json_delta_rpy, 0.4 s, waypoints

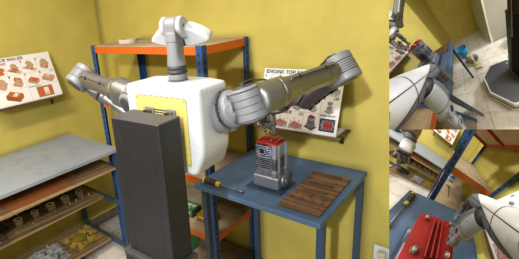R 623 -13 246, 0 7 -100, 30 95 7, 5, tips 17 36 122, 18 67 124, 7 46 78, -11 43 70. L 311 359 117, 0 0 -100, -30 95 0, 74, tips 9 10 133, 16 -112 134, 6 -47 81, -11 -43 72. Base. Camera -827 -788 817, 73 61 -31, 62 -78 -8

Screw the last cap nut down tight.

{"right": {"position": {"x": -4.2, "y": 1.7, "z": 0.3}, "rotation": {"roll": -3.6, "pitch": 0.3, "yaw": 0.0}, "thumb": {"thumb_x": 0.1, "thumb_y": -0.2, "thumb_z": 0.0}, "index": {"index_x": -0.3, "index_y": 0.2, "index_z": -0.1}, "middle": {"middle_x": -0.2, "middle_y": 0.4, "middle_z": 0.7}, "ring": {"ring_x": 0.1, "ring_y": 0.0, "ring_z": 1.5}}, "left": {"position": {"x": 0.0, "y": 0.4, "z": -0.3}, "thumb": {"thumb_x": 0.0, "thumb_y": 0.2, "thumb_z": 0.3}, "index": {"index_x": 0.2, "index_y": -0.1, "index_z": 0.0}, "middle": {"middle_x": 0.0, "middle_y": 0.0, "middle_z": -0.1}, "ring": {"ring_x": 0.0, "ring_y": 0.0, "ring_z": -0.1}}, "base": {"forward": 0.2, "left": -0.1, "turn_left": 0.0}}
